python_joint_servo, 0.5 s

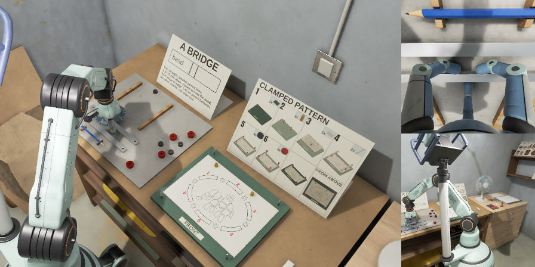R joints -41 30 94 -9 48 -16, 381 345 8, -1 1 -100, 46 89 0, 32, tips 0 -23 132, 21 12 132, -21 12 132. Torso joints 149. Base. Camera -50 -574 1147, 44 45 -78, 72 -70 1
arm.servo_j([-0.713, 0.518, 1.642, -0.166, 0.838, -0.278])
arm.gripper.move(0.032)
arm.move_thumb(0.000, -0.023, 0.132)
arm.move_index(0.021, 0.012, 0.132)
arm.move_middle(-0.021, 0.012, 0.132)
torso.move(0.149)
base.move(0.000, 0.000, 0.000)

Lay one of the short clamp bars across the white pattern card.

arm.servo_j([-0.712, 0.521, 1.643, -0.166, 0.834, -0.279])
arm.gripper.move(0.008)
arm.move_thumb(0.000, -0.016, 0.129)
arm.move_index(0.011, 0.007, 0.129)
arm.move_middle(-0.011, 0.007, 0.127)
